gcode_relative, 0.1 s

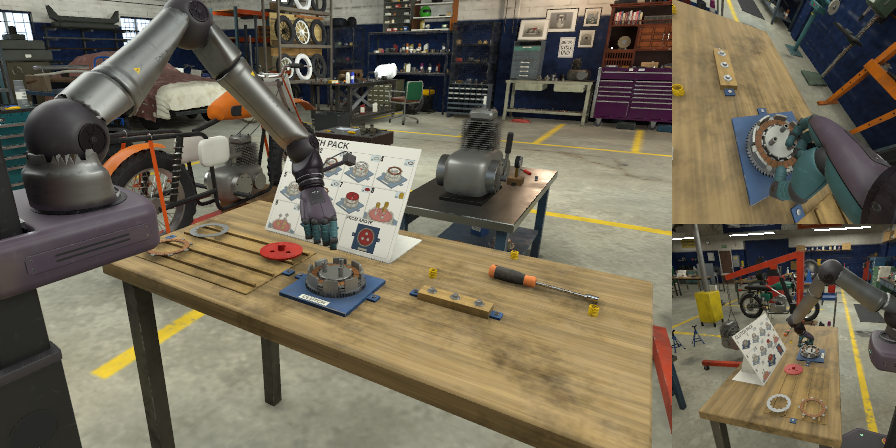R 512 -155 76, 12 -5 -99, -63 -78 -3, 19, tips 17 23 106, 17 70 108, 6 44 74, -10 41 66, -21 39 59. Base. Camera -245 -780 489, 73 59 -34, 63 -78 0

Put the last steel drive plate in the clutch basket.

G91 G1 X0.2 Y0.2 Z2.9 A0.0 B0.0 C0.0 S19.5
